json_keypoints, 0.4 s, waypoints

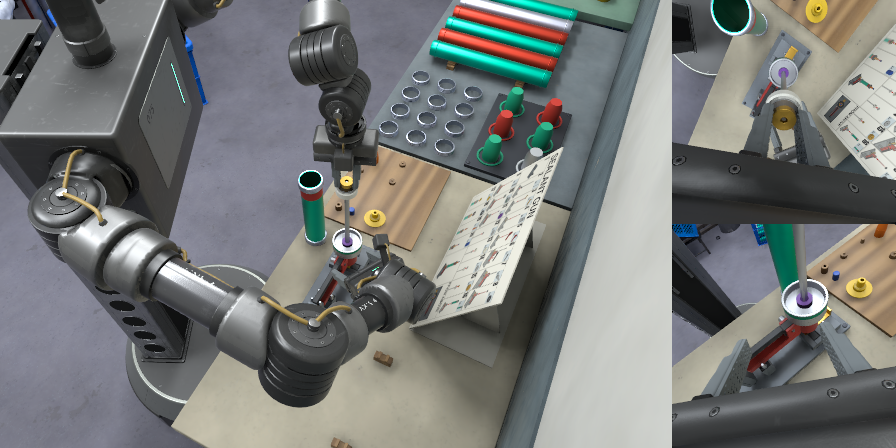R 465 -122 155, -46 66 -60, 82 57 0, 76. L 448 -36 325, 0 0 -100, 100 -10 0, 24. Base. Camera 472 -694 1109, -4 58 -82, 100 4 -2
{"right": {"points": [519.9, -200.1, 227.2, 425.8, -148.9, 155.0, 504.5, -94.1, 154.8]}, "left": {"points": [447.8, -36.3, 445.5, 470.1, -38.1, 325.5, 426.3, -33.9, 325.4]}, "base": [0.0, 0.0, 0.000]}

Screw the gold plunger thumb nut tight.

{"right": {"points": [519.9, -199.9, 227.2, 425.8, -148.7, 155.0, 504.5, -93.9, 154.8]}, "left": {"points": [447.6, -36.4, 445.3, 461.5, -41.9, 325.3, 434.5, -30.6, 325.3]}}
